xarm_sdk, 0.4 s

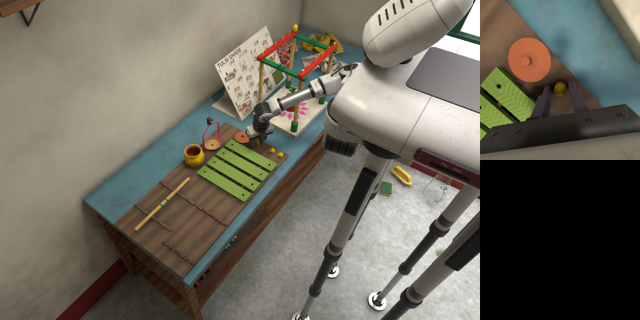R 638 -146 28, 17 -10 -98, -51 -86 0, 33. Base. Camera 53 775 1189, 38 -52 -76, -81 -59 -1
arm.set_servo_cartesian([638.0, -145.9, 27.7, 179.9, -11.6, -30.6])
arm.set_gripper_position(256)
base.move(0.0, 0.0, 0.0)

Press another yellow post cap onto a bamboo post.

arm.set_servo_cartesian([637.8, -146.0, 28.0, 179.9, -11.6, -30.6])
arm.set_gripper_position(1)
base.move(-0.2, -0.2, 0.0)
